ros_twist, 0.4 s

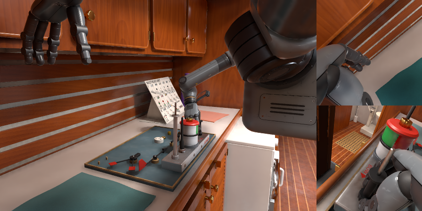R 394 -349 65, -31 -2 -95, -17 98 4, 19, tips 16 29 123, 25 65 124, 6 64 124, -13 42 57. L 429 335 396, 0 0 -100, -100 0 0, 96, tips 17 13 122, 29 -106 123, 6 -107 125, -18 -107 121. Base. Camera 47 630 390, 49 -85 -20, -87 -50 -1

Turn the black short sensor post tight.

right_twist: {linear: {x: 0.000, y: -0.002, z: -0.001}, angular: {x: 0.00, y: -0.02, z: -0.69}}
right_gripper: {position: 0.021}
right_thumb: {thumb_x: -0.005, thumb_y: -0.019, thumb_z: 0.004}
right_index: {index_x: 0.000, index_y: 0.009, index_z: 0.001}
right_middle: {middle_x: 0.000, middle_y: 0.000, middle_z: -0.002}
right_ring: {ring_x: 0.000, ring_y: -0.001, ring_z: 0.005}
left_twist: {linear: {x: 0.000, y: 0.000, z: 0.000}, angular: {x: 0.00, y: 0.00, z: 0.00}}
left_gripper: {position: 0.096}
left_thumb: {thumb_x: 0.000, thumb_y: 0.000, thumb_z: 0.000}
left_index: {index_x: 0.000, index_y: 0.000, index_z: 0.000}
left_middle: {middle_x: 0.000, middle_y: 0.000, middle_z: 0.000}
left_ring: {ring_x: 0.000, ring_y: 0.000, ring_z: 0.000}
cmd_vel: {linear: {x: 0.000, y: 0.000}, angular: {z: 0.000}}
